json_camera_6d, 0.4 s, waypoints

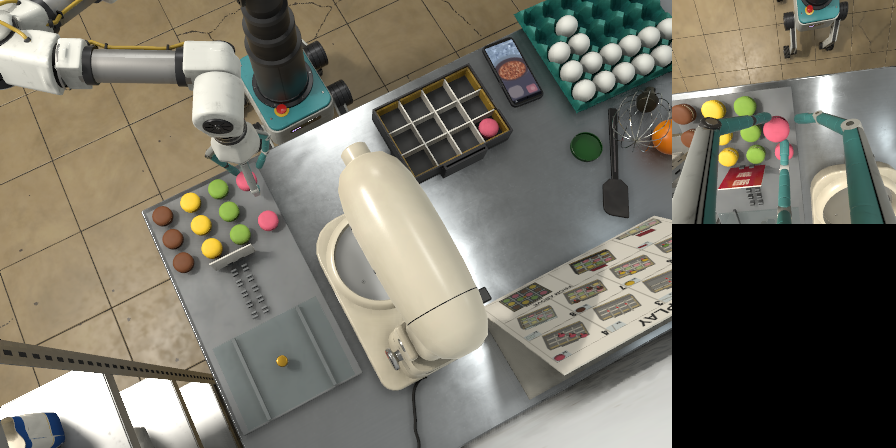R -173 -101 1193, 3 28 96, 99 15 -8, 42, tips 0 -29 199, 21 12 198, -25 15 199. Base. Camera 1189, -3 -28 -96
{"arm": {"position": [-0.173, -0.101, 1.193], "rotation": [0.170, -0.947, 0.273, 0.985, 0.154, -0.077], "gripper": 0.042, "thumb": [0.000, -0.029, 0.199], "index": [0.021, 0.012, 0.198], "middle": [-0.025, 0.015, 0.199]}, "base": [0.000, 0.000, 0.000]}

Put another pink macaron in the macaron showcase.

{"arm": {"position": [-0.015, -0.166, 1.180], "rotation": [-0.293, -0.916, 0.275, 0.956, -0.290, 0.052], "gripper": 0.027, "thumb": [0.000, -0.026, 0.198], "index": [0.022, 0.013, 0.198], "middle": [-0.021, 0.010, 0.198]}, "base": [0.000, 0.000, 0.000]}
